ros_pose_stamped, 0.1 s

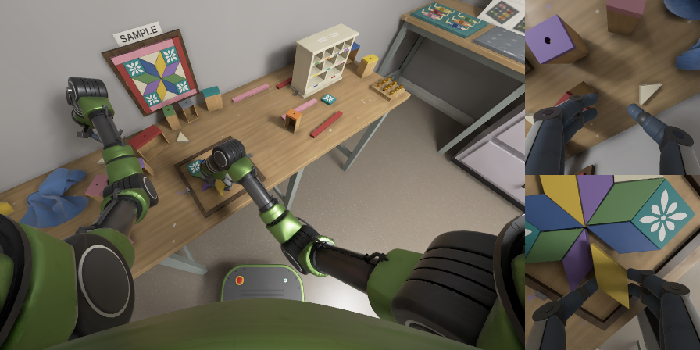R 459 170 45, 0 0 -100, -16 -99 0, 37, tips 0 -27 145, 12 26 147, -12 27 146. L 603 590 135, -3 2 -100, 1 100 2, 41, tips 0 29 146, 12 -28 146, -12 -28 147. Base. Head 0 60. Camera 101 3 747, 50 0 -87, 0 -100 0
right_pose: {position: {x: 0.4588, y: 0.1702, z: 0.0455}, orientation: {x: -0.997, y: 0.083, z: 0.000, w: 0.002}}
right_gripper: {position: 0.0369}
right_thumb: {thumb_x: 0.0000, thumb_y: -0.0274, thumb_z: 0.1452}
right_index: {index_x: 0.0115, index_y: 0.0265, index_z: 0.1465}
right_middle: {middle_x: -0.0115, middle_y: 0.0266, middle_z: 0.1463}
left_pose: {position: {x: 0.6026, y: 0.5900, z: 0.1354}, orientation: {x: -0.003, y: -1.000, z: -0.011, w: 0.016}}
left_gripper: {position: 0.0405}
left_thumb: {thumb_x: 0.0000, thumb_y: 0.0295, thumb_z: 0.1456}
left_index: {index_x: 0.0115, index_y: -0.0280, index_z: 0.1464}
left_middle: {middle_x: -0.0115, middle_y: -0.0283, middle_z: 0.1469}
base: {forward: 0.0000, left: 0.0000, turn_left: 0.000}
head: {pan: 0.000, tilt: 1.046}

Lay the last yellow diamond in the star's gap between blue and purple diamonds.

right_pose: {position: {x: 0.4591, y: 0.1703, z: 0.0453}, orientation: {x: -0.997, y: 0.083, z: 0.000, w: 0.002}}
right_gripper: {position: 0.0222}
right_thumb: {thumb_x: 0.0000, thumb_y: -0.0178, thumb_z: 0.1426}
right_index: {index_x: 0.0115, index_y: 0.0180, index_z: 0.1445}
right_middle: {middle_x: -0.0115, middle_y: 0.0196, middle_z: 0.1447}
left_pose: {position: {x: 0.5802, y: 0.6336, z: 0.1196}, orientation: {x: -0.211, y: -0.978, z: -0.003, w: 0.007}}
left_thumb: {thumb_x: 0.0000, thumb_y: 0.0289, thumb_z: 0.1457}
left_index: {index_x: 0.0115, index_y: -0.0277, index_z: 0.1464}
left_middle: {middle_x: -0.0115, middle_y: -0.0282, middle_z: 0.1470}
base: {forward: -0.0001, left: -0.0001, turn_left: -0.001}
head: {pan: 0.003, tilt: 1.046}
